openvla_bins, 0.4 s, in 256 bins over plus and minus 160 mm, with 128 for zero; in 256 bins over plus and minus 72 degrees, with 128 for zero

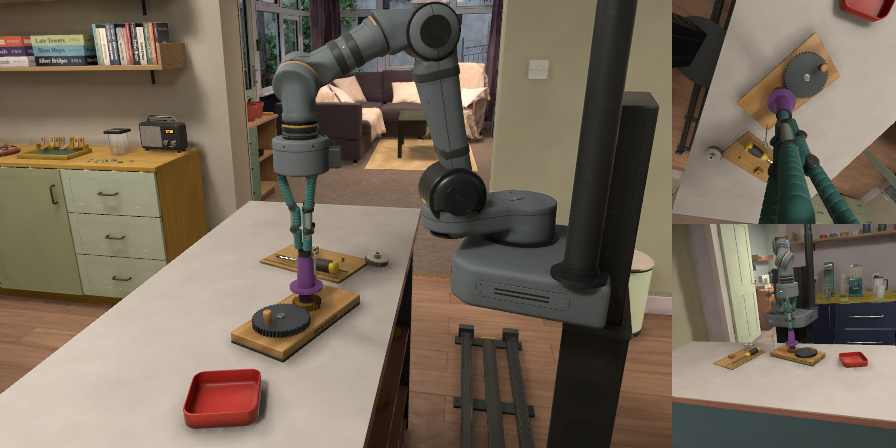R -59 35 1010, 2 95 32, -51 28 -82, 7. Base. Camera 520, -2 -94 -33

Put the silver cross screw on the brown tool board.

128 127 127 128 128 128 0 128 128 128
